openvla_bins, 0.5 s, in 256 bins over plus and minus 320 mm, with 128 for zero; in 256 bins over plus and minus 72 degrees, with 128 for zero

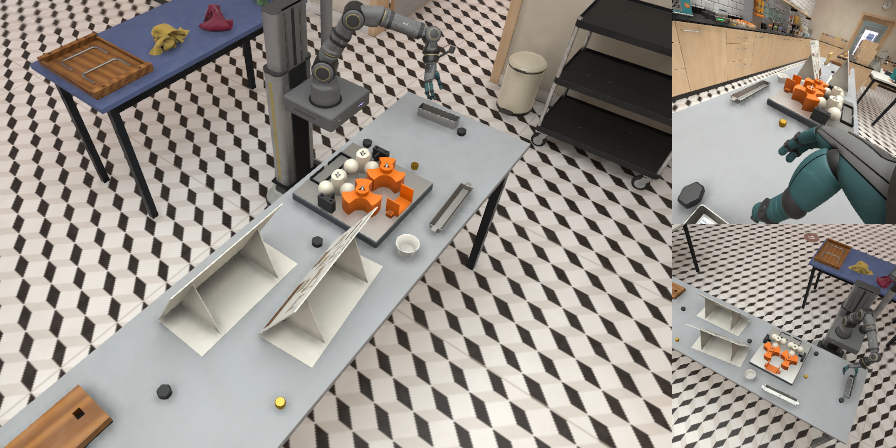R 403 -529 2013, 41 72 56, -55 68 -48, 60, tips 13 2 105, 20 75 106, 5 75 105. Base. Camera 1334, 1 -66 -75

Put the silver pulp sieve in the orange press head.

128 128 128 128 128 128 190 128 128 128 128 128 128 128 128 128 128 150 128
